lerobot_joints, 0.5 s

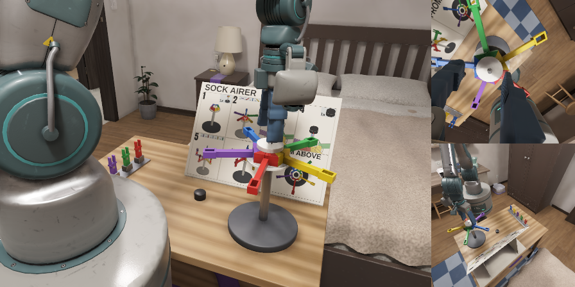R joints 12 18 123 -8 43 -141, 415 -115 266, -7 -7 -100, -70 -71 10, 70. Torso joints 249. Camera -121 -410 543, 69 58 -44, 65 -76 1
{"j1.pos": 11.5, "j2.pos": 17.6, "j3.pos": 123.5, "j4.pos": -7.9, "j5.pos": 42.8, "j6.pos": -141.0, "grip.pos": 77, "t1.pos": 249.3}

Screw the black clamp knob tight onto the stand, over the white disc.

{"j1.pos": -0.4, "j2.pos": 17.4, "j3.pos": 126.3, "j4.pos": -4.1, "j5.pos": 41.1, "j6.pos": -120.7, "grip.pos": 53, "t1.pos": 249.2}
